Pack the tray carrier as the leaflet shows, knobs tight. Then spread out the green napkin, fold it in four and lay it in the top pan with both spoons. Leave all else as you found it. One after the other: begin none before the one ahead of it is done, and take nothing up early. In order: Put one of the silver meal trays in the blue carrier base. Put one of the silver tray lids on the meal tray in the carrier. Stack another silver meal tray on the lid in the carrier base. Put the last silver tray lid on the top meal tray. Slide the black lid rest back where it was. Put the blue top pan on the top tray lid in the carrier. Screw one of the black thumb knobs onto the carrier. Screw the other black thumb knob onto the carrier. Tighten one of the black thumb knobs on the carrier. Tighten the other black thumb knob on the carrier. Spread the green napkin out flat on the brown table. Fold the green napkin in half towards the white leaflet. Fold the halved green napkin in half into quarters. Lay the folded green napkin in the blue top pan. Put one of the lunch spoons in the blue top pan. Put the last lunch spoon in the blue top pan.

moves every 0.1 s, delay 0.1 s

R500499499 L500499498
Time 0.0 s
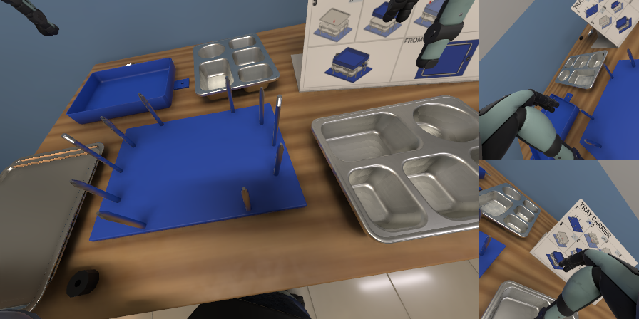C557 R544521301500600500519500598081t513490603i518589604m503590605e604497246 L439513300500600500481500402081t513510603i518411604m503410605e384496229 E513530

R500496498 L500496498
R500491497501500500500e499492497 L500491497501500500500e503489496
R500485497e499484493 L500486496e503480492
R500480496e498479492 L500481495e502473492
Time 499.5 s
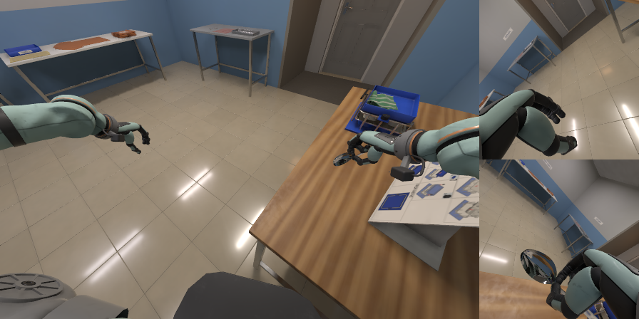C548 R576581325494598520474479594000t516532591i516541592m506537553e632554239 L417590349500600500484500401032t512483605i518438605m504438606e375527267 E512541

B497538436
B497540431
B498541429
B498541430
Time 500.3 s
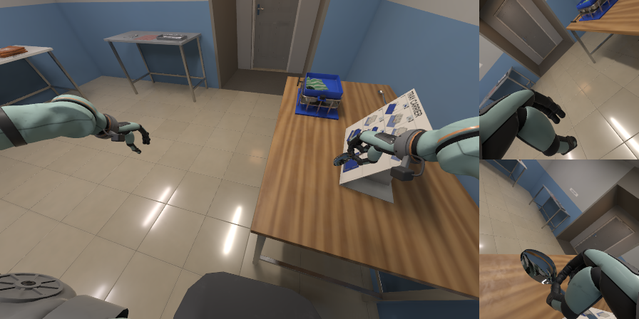C548 R577580325494598519474480594000t516532591i516541592m506537553e635554239 L418591350500600500484500401032t512483605i518438605m504438606e377528267 E512541

B499510482
B500504493
B500504495
B500508489
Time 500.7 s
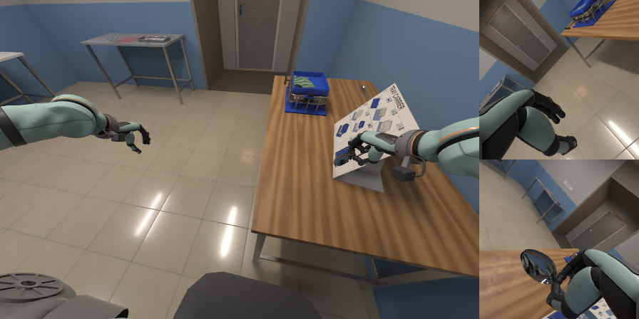C548 R577581325494598520474480594000t516532591i516541592m506537553e635554240 L418590350500600500484500401032t512483605i518438605m504438606e377528265 E512541

B500513481
B500518474
B501523468
B501527462
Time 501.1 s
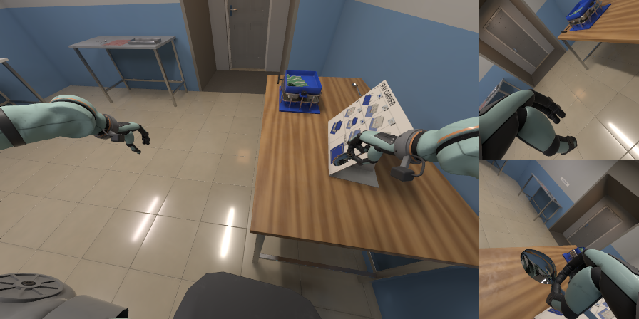C548 R576581325494598520474479594000t516532591i516541592m506537553e633554240 L417590350500600500484500401032t512483605i518438605m504438606e376527267 E512541

B501530456
B502534450
B502538445
B502542439
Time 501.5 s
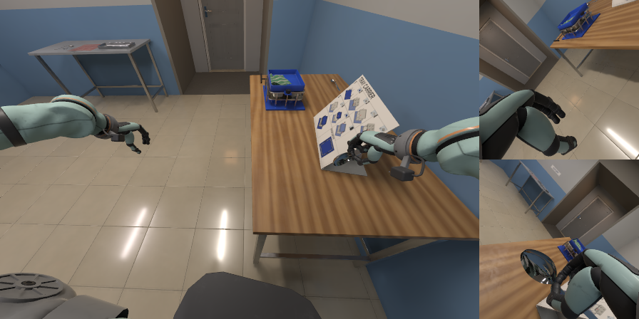C548 R576581326494598520474479594000t516532591i516541592m506537553e633554239 L417590350500600500484500401032t512483605i518438605m504438606e375528268 E512541

B503545435
B503548431
B503550428
B503552424
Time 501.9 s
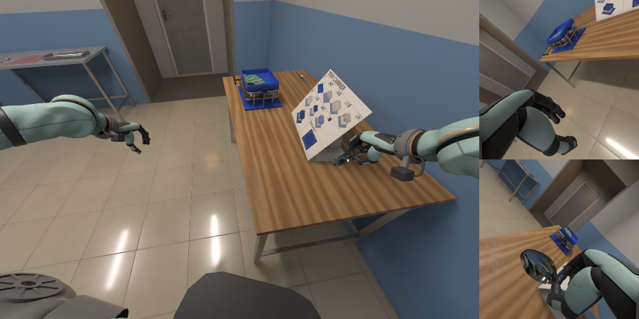C548 R577580326494598520474480594000t516532591i516541592m506537553e633555238 L418590350500600500484500401032t512483605i518438605m504438606e376528269 E512541

B504554422
B504556420
B504556419
B504557417
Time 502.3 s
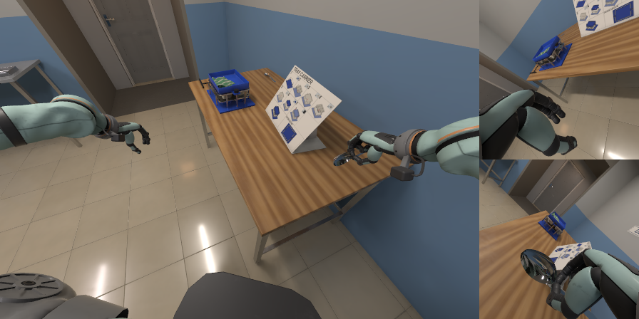C548 R577581326494598520474479594000t516532591i516541592m506537553e633555238 L418590350500600500484500401032t512483605i518438605m504438606e375528270 E512541

B505558417
B505557418
B504556418
B504556419
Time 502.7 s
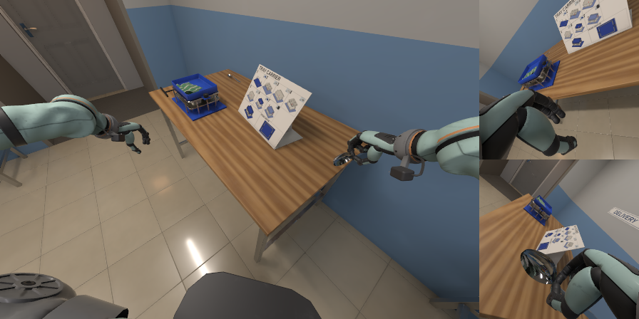C548 R577580326494598520474480594000t516532591i516541592m506537553e633555238 L418590350500600500484500401032t512483605i518438605m504438606e376528270 E512541

B504555422
B504553424
B504550427
B503548430
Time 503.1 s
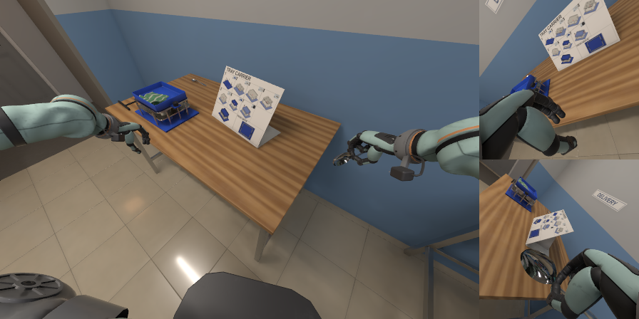C548 R577580326494598520474480594000t516532591i516541592m506537553e634555238 L418590350500600500484500401032t512483605i518438605m504438606e376528269 E512541

B502545434
B502542438
B502539443
B502536449
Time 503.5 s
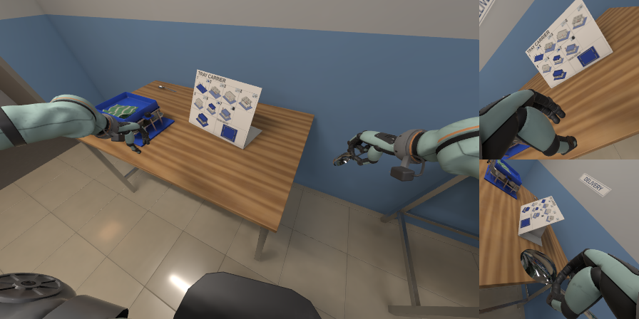C548 R577580325494598520474480594000t516532591i516541592m506537553e634554239 L418590350500600500484500401032t512483605i518438605m504438606e376528268 E512541

B502532454
B501528460
B501524466
B501519473
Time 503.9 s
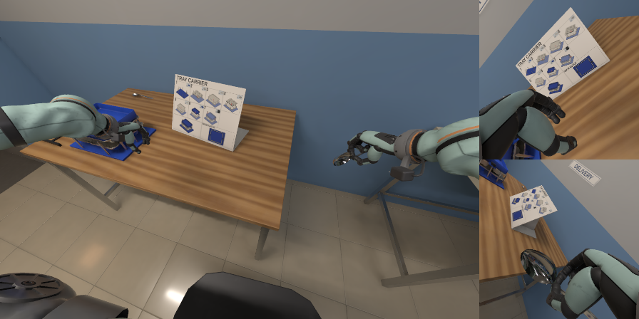C548 R577580325494598519474480594000t516532591i516541592m506537553e635554239 L418591349500600499484500401032t512483605i518438605m504438606e377527266 E512541

B500514479
B500510486
B500505493
B500502498
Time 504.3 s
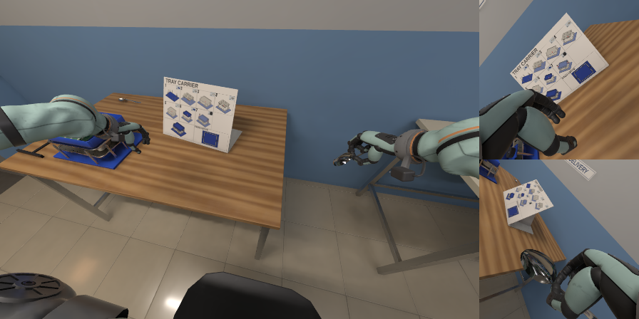C548 R577580325494598520474480594000t516532591i516541592m506537553e636554241 L418590349500600500484500401032t512483605i518438605m504438606e377527265 E512541

B500504500
B500509500
Rt503514490i502493496 B500514500
B501519500
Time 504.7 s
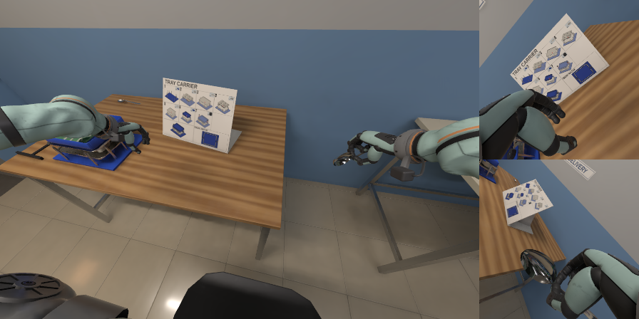C548 R576581325494598520474479594000t516532591i516541592m506537553e633554241 L417590350500600500484500401032t512483605i518438605m504438606e375527265 E512541

B501524500
B501529500
B501534500
B501538500
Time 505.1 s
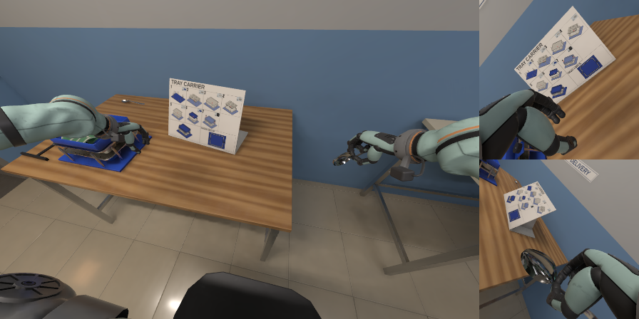C548 R576581325494598520474480594000t516532590i516542591m506537553e633554241 L417590350500600500484500401032t512483605i518438605m504438606e375527265 E512541

B501542500
B501545500
B501549500
B501553500
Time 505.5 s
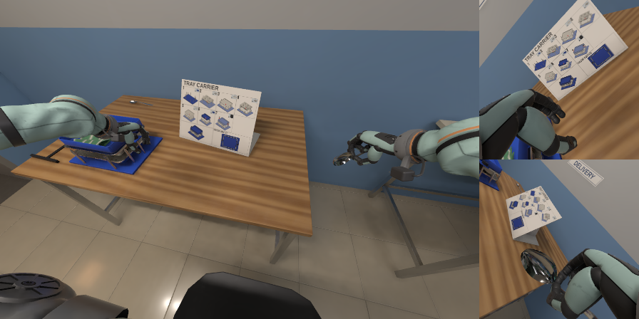C548 R576581325494598520474480594000t516532590i516542591m506537553e632554242 L417590350500600500484500401032t512483605i518438605m504438606e374527265 E512541

B501556500
B501559500
B502562500
B502565500
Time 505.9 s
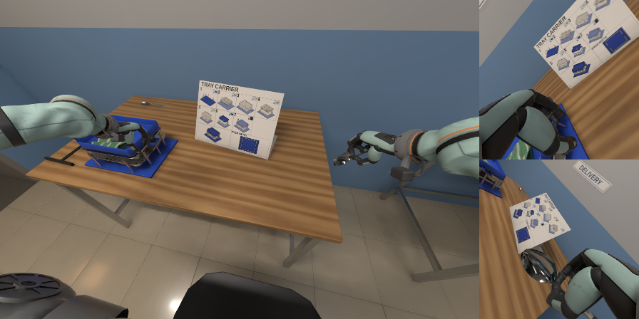C548 R576581325494598520474480594000t516532590i516542591m506537553e631554242 L417590350500600500484500401032t512483605i518438605m504438606e373527266 E512541

B502567501
B501568501
B502570500
B502572500
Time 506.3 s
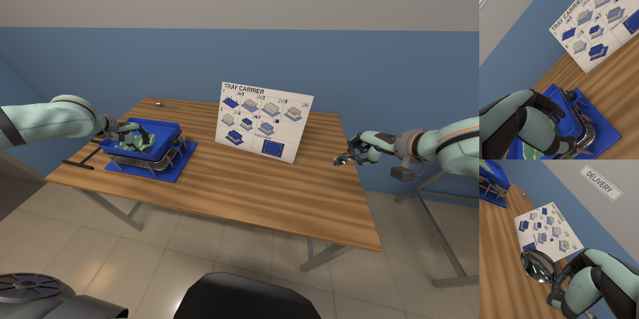C548 R576581325494598519474480594000t516532590i516542591m506537553e635554241 L418590349500600500484500401032t512483605i518438605m504438606e377527265 E512541

B502573500
B502573500
B502573500
B501573500
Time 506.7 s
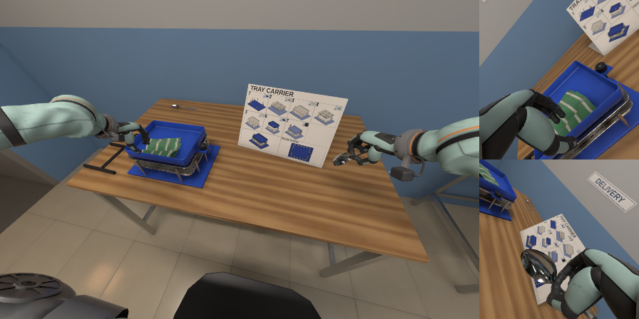C548 R577580325494598520474480594000t516532590i516542591m506537553e631554242 L418590349500600500484500401032t512483605i518438605m504438606e373527266 E512541

B502573500
B502573500
B502571500
B502570500
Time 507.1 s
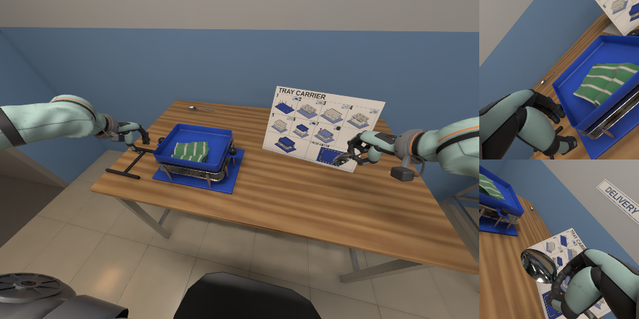C548 R577580325494598520474480594000t516532590i516542591m506537553e631554242 L418590349500600500484500401032t512483605i518438605m504438606e373527266 E512541

B502569500
B501567500
B501563500
B502561500
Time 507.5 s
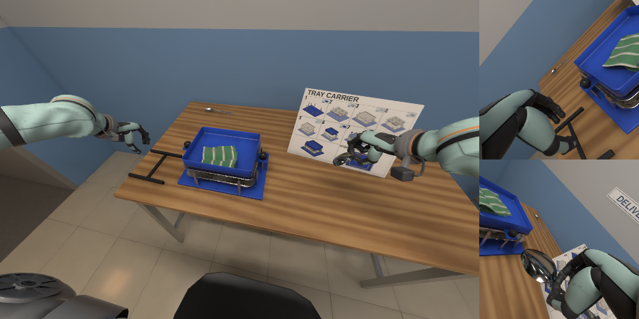C548 R577580325494598519474480594000t516532590i516542591m506537553e635554241 L418590349500600500484500401032t512483605i518438605m504438606e377527264 E512541

B502559500
B501556500
B501551500
B501548500
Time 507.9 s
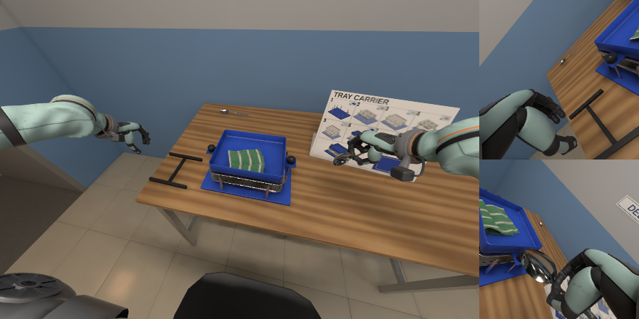C548 R577580325494598519474480594000t516532590i516542591m506537553e633554241 L418591349500600500484500401032t512483605i518438605m504438606e375527265 E512541

B501545500
B501541500
B501536500
B501532500
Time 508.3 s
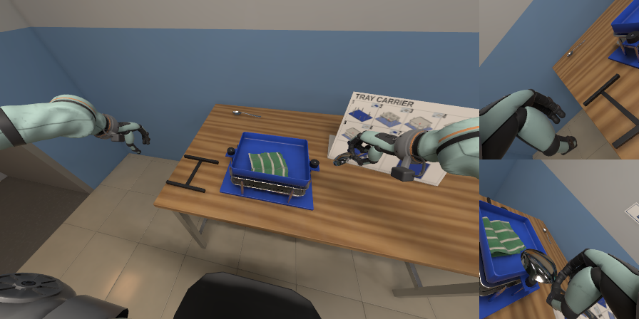C548 R577580325494598520474480594000t516532590i516542591m506537553e634554241 L418590349500600500484500401032t512483605i518438605m504438606e376527265 E512541

B501527500
B501522500
B500518500
B500514500
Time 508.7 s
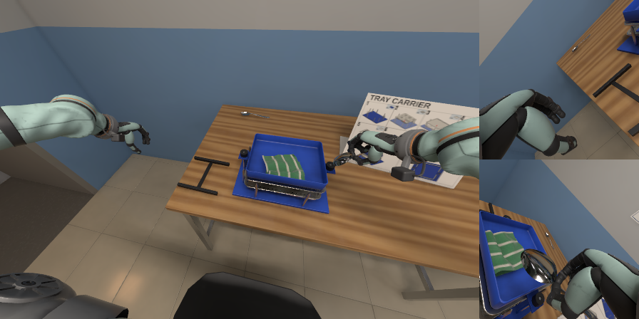C548 R577580325494598519474480594000t516532590i516542591m506537553e635554241 L418590349500600500484500401032t512483605i518438605m504438606e377527265 E512541

B500508500
B500503500
hold
hold
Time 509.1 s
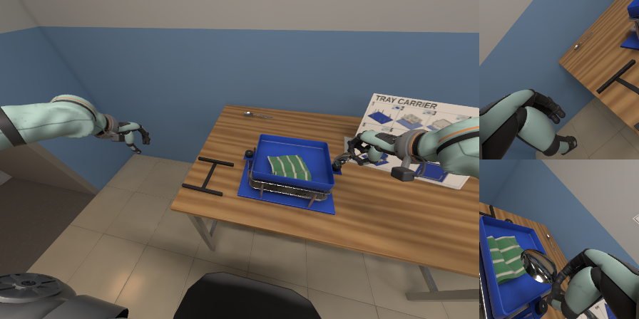C548 R577580325494598520474480594000t516532590i516542591m506537553e636554241 L418590349500600500484500401032t512483605i518438605m504438606e378527265 E512541

hold
hold
hold
R496500503499502500500
